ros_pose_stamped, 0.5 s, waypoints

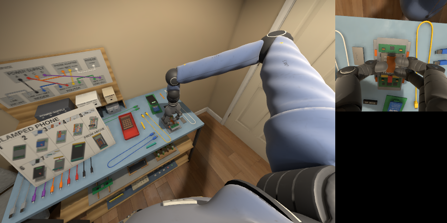R 639 -190 51, 0 0 -100, -27 96 0, 14, tips 0 -19 159, 15 18 160, -15 18 160. Base. Head -15 45. Camera 135 -26 696, 68 -17 -71, -25 -97 0
pose: {position: {x: 0.6394, y: -0.1896, z: 0.0506}, orientation: {x: -0.135, y: 0.991, z: 0.000, w: 0.002}}
gripper: {position: 0.0144}
thumb: {thumb_x: 0.0000, thumb_y: -0.0192, thumb_z: 0.1586}
index: {index_x: 0.0152, index_y: 0.0177, index_z: 0.1602}
middle: {middle_x: -0.0152, middle_y: 0.0176, middle_z: 0.1603}
base: {forward: 0.0000, left: 0.0000, turn_left: 0.000}
head: {pan: -0.254, tilt: 0.788}

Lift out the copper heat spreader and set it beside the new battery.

pose: {position: {x: 0.6395, y: -0.1905, z: 0.0675}, orientation: {x: -0.135, y: 0.991, z: -0.001, w: 0.002}}
gripper: {position: 0.0000}
thumb: {thumb_x: 0.0000, thumb_y: -0.0119, thumb_z: 0.1541}
index: {index_x: 0.0152, index_y: 0.0102, index_z: 0.1568}
middle: {middle_x: -0.0152, middle_y: 0.0103, middle_z: 0.1569}
